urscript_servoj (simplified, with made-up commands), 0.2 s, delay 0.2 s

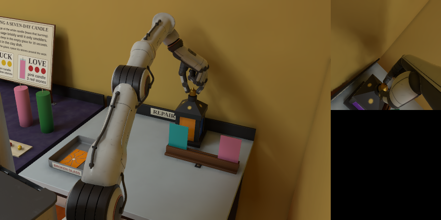R joints -18 48 37 -74 113 47, 789 103 1100, 0 0 -100, 36 -93 0, 10, tips 20 45 176, 22 89 178, 9 64 89, -14 61 79, -31 59 72. Torso joints 488. Base. Camera -410 -451 1667, 77 44 -45, 51 -86 4
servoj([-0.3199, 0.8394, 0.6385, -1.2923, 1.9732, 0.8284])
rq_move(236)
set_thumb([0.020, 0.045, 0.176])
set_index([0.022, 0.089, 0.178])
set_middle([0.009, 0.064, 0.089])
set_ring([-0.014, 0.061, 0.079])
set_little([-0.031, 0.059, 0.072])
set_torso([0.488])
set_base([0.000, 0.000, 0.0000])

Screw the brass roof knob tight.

servoj([-0.3073, 0.6947, 0.8804, -1.1380, 1.6826, 0.8451])
rq_move(228)
set_thumb([0.020, 0.043, 0.176])
set_index([0.022, 0.092, 0.178])
set_ring([-0.015, 0.061, 0.080])
set_little([-0.030, 0.059, 0.073])
set_base([0.000, 0.000, -0.0001])
